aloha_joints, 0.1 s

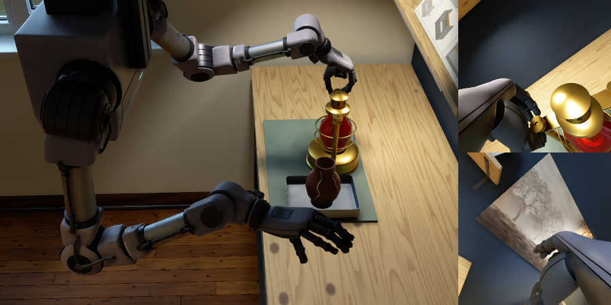R joints -11 2 130 156 42 -163, 505 -221 301, 65 -25 -72, 72 -12 69, 96, tips 15 -12 123, 26 105 124, 5 106 125, -16 106 122, -40 102 103. L joints 17 35 91 30 -71 10, 556 496 230, -1 -1 -100, -99 -16 1, 26, tips 15 -27 124, 22 -68 125, 5 -67 125, -11 -40 61, -27 -38 56. Torso joints 571. Base. Camera 430 -1086 1230, -10 78 -62, 99 11 -2
[0.293, 0.608, 1.582, 0.516, -1.241, 0.171, 0.27, 0.015, -0.027, 0.124, 0.022, -0.068, 0.125, 0.005, -0.067, 0.125, -0.011, -0.040, 0.061, -0.027, -0.038, 0.056, -0.191, 0.040, 2.276, 2.721, 0.738, -2.838, 1.00, 0.015, -0.012, 0.123, 0.026, 0.105, 0.124, 0.005, 0.106, 0.125, -0.016, 0.106, 0.122, -0.040, 0.102, 0.103, 0.571, 0.000, 0.000, 0.000]

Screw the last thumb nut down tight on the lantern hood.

[0.343, 0.441, 1.551, 0.051, -1.378, 0.647, 0.28, 0.015, -0.026, 0.124, 0.022, -0.069, 0.125, 0.005, -0.068, 0.125, -0.011, -0.040, 0.063, -0.027, -0.038, 0.057, -0.190, 0.040, 2.275, 2.721, 0.737, -2.838, 1.00, 0.015, -0.012, 0.123, 0.026, 0.105, 0.124, 0.005, 0.106, 0.125, -0.016, 0.106, 0.122, -0.040, 0.102, 0.103, 0.571, 0.000, 0.000, 0.000]
